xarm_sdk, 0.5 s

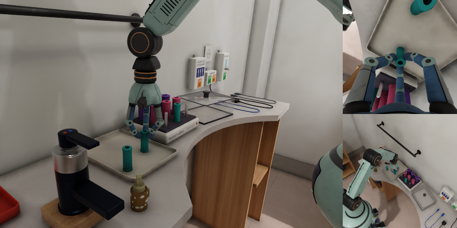R 476 224 66, 0 0 -100, 97 26 0, 21, tips 0 -17 147, 17 10 147, -16 10 147. Base. Camera -18 639 350, 65 -69 -33, -72 -70 4
arm.set_servo_cartesian([476.2, 223.7, 65.9, 179.9, -0.2, 105.0])
arm.set_gripper_position(127)
arm.move_thumb(0.0, -17.4, 147.0)
arm.move_index(17.0, 9.7, 146.7)
arm.move_middle(-16.1, 9.9, 147.0)
base.move(0.0, 0.0, 0.0)

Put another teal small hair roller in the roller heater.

arm.set_servo_cartesian([481.6, 169.8, 139.2, 179.9, -0.2, 105.0])
arm.set_gripper_position(24)
arm.move_thumb(0.0, -4.4, 140.0)
arm.move_index(1.0, 0.7, 137.7)
arm.move_middle(0.0, -0.1, 137.0)
